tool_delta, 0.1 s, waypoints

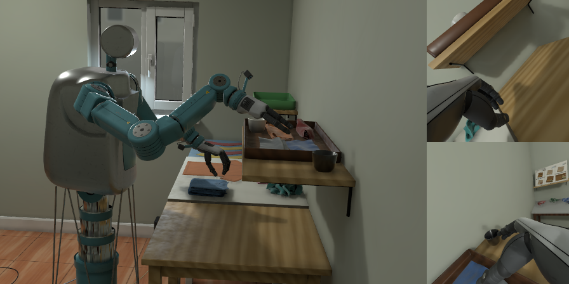R 214 260 1535, 83 54 16, 19 0 -98, 96, tips 15 -9 124, 21 102 125, 4 103 125. L 46 557 2061, 29 95 -9, -91 31 26, 20, tips 15 -29 124, 21 -65 125, 4 -65 125. Base. Camera 710, 1 21 98, 100 -4 0

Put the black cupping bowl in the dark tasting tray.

R493570506494499503500t500500501i500500500m500500500 L500501501500500500499t500501500i500499500m500500500 B500500500
